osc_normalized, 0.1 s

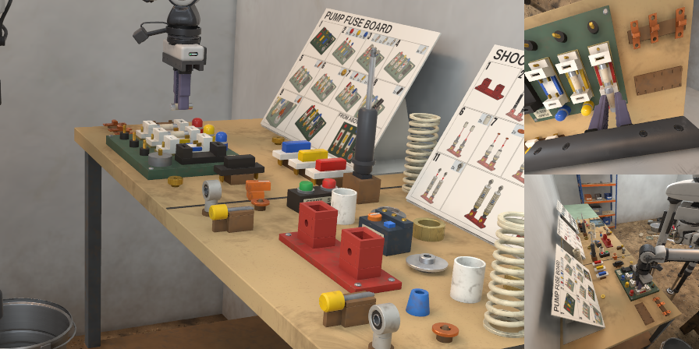R 699 -105 856, 1 0 -100, 57 82 1, 13. Base. Camera -728 -1085 1208, 84 46 -28, 50 -87 6

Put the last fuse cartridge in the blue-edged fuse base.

[-0.103, -0.088, 0.013, 0.000, 0.000, 0.000, 1.00, 0.000, 0.000, 0.000]
